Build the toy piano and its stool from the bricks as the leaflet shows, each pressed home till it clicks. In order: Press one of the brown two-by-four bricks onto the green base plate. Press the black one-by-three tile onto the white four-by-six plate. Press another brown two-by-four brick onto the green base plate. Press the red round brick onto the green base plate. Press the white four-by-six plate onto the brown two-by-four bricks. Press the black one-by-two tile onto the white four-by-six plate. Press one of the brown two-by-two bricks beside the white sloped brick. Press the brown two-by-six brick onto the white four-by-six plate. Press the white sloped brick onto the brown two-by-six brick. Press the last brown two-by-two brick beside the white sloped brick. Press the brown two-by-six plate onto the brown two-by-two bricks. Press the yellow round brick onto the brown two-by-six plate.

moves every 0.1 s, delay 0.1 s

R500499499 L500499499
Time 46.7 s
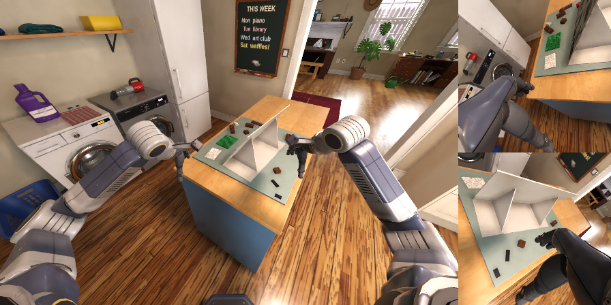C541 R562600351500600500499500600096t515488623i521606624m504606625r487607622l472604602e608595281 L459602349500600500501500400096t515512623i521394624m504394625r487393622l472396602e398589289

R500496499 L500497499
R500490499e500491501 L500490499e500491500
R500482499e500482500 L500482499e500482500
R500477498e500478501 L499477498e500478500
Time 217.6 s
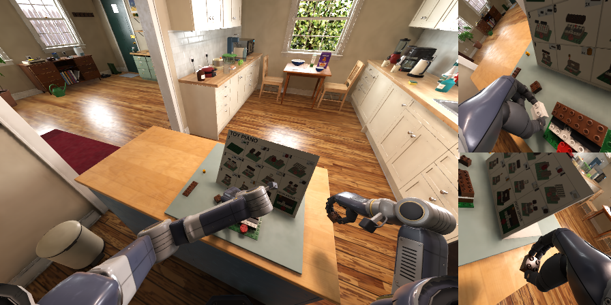C541 R598634317500600500469500595025t514526624i523566626m506566625r490543556l478542551e587627235 L509645333500600500561500421015t515474624i515433625m506455563r490458556l478458551e453612296

L513498501500483500500e518451535
L514496501500481500500e526460522
L517495499500481500500e530468512
L517496499500482500500e531475505
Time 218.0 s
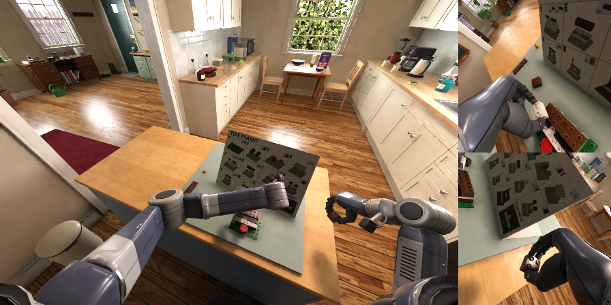C541 R598634317500600500469500595025t514526624i523566626m506566625r490543556l478542551e588627235 L515644334500600500578500437015t515474624i515433625m506455563r490458556l478458551e460597305

Ri498478491m499481491 L515499499500482499500e529483500
L511503499500485499500e524488498
L507511500500492500500e516495496
L503515500e509501496
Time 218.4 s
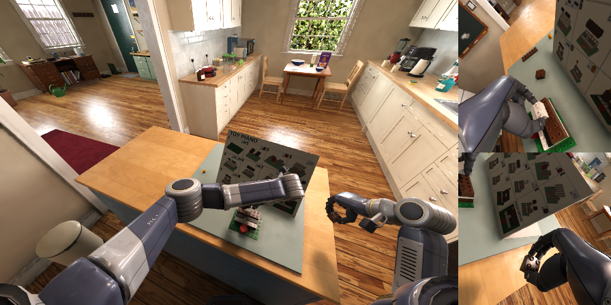C541 R597634317500600500469500595025t514526624i524565625m505566625r490543556l478542551e587627235 L522645334500600500592501461015t515474624i515433625m506455563r490458556l478458551e473588306

L500509499
L499502499500500499500
hold
hold
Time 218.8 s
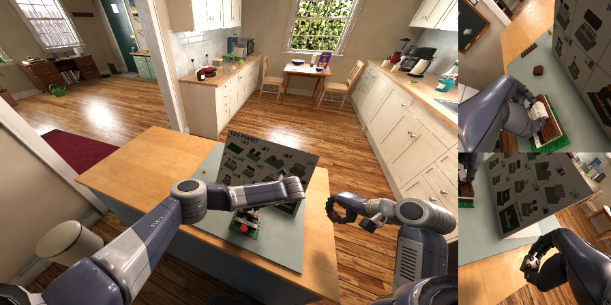C541 R597634317500600500469500595025t514526624i524565625m505566625r490543556l478542551e587627235 L523649334500600500592500462015t515474624i515433625m506455563r490458556l478458551e474589305

hold
L499501498500498500500
L498502498500497500500
L498502498
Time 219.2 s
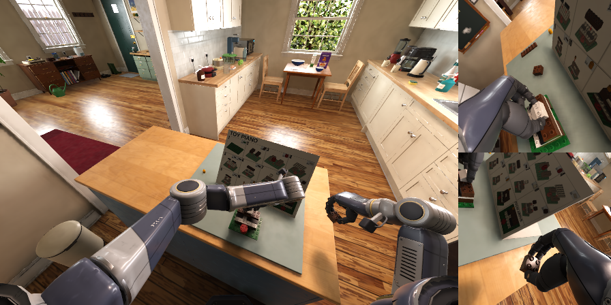C541 R597634317500600500469500595025t514526624i524565625m505566625r490543556l478542551e588627235 L523649334500600500593500463015t515474624i515433625m506455563r490458556l478458551e474589305

L499502499
L499502499
L499502499
L499501499
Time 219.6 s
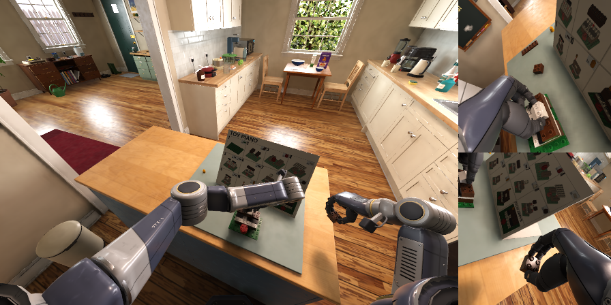C541 R597634317500600500469500595025t514526624i524565625m505566625r490543556l478542551e588627235 L523650334500600500593500464015t515474624i515433625m506455563r490458556l478458551e474590305

hold
hold
L499501499
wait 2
L499504499
L499507499
L499509499
